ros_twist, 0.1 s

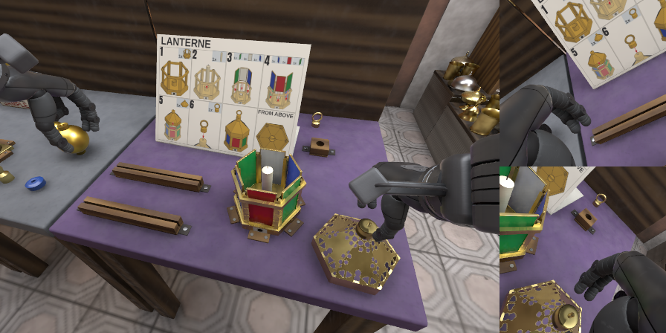R 419 -153 129, 0 -1 -100, 100 4 0, 44, tips 15 17 125, 23 77 126, 6 76 126, -10 40 66, -21 39 60. L 494 361 204, 0 0 -100, -100 0 0, 48, tips 15 -15 125, 24 -78 126, 6 -78 125, -10 -41 66, -22 -39 59. Base. Head 6 32. Camera 188 11 451, 71 10 -70, 11 -99 -2

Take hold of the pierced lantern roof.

right_twist: {linear: {x: 0.000, y: -0.002, z: -0.070}, angular: {x: 0.00, y: 0.00, z: 0.00}}
right_gripper: {position: 0.034}
right_thumb: {thumb_x: 0.000, thumb_y: 0.000, thumb_z: 0.000}
right_index: {index_x: 0.000, index_y: -0.018, index_z: 0.000}
right_middle: {middle_x: 0.000, middle_y: -0.017, middle_z: 0.000}
right_ring: {ring_x: 0.000, ring_y: 0.000, ring_z: 0.000}
right_little: {little_x: 0.000, little_y: 0.000, little_z: 0.000}
left_twist: {linear: {x: 0.000, y: 0.000, z: 0.000}, angular: {x: 0.00, y: 0.00, z: 0.00}}
left_gripper: {position: 0.048}
left_thumb: {thumb_x: 0.000, thumb_y: 0.000, thumb_z: 0.000}
left_index: {index_x: 0.000, index_y: 0.000, index_z: 0.000}
left_middle: {middle_x: 0.000, middle_y: 0.000, middle_z: 0.000}
left_ring: {ring_x: 0.000, ring_y: 0.000, ring_z: 0.000}
left_little: {little_x: 0.000, little_y: 0.000, little_z: 0.000}
cmd_vel: {linear: {x: 0.000, y: 0.000}, angular: {z: 0.00}}
head: {pan: 0.00, tilt: 0.00}
